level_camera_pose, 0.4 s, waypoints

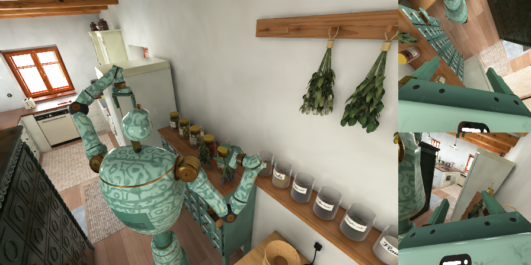R 60 643 873, -80 3 60, 49 -57 67, 77. L -500 432 1139, 0 100 0, -98 0 21, 110. Camera 2260, -4 50 86, 100 8 0
R515661468420503560549443567077 L375608535500600500402500521110

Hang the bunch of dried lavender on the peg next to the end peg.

R526666470440478577579471554077
